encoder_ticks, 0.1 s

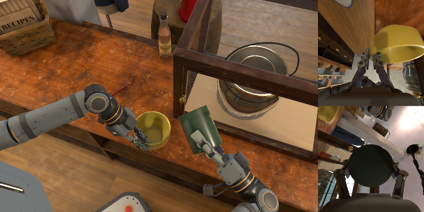R joints 20 -5 51 96 -97 -48, 471 52 246, -11 97 22, -48 -25 84, 82. L joints -27 19 115 48 -69 -54, 346 161 102, 24 -52 -82, 84 54 -9, 8. Torso joints 846. Camera 276 -101 878, 21 40 -89, 83 -56 -5
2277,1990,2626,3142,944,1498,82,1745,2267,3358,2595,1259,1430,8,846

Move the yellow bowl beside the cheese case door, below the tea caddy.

2278,1990,2623,3142,943,1497,73,1837,2084,3326,2486,1111,1273,0,847
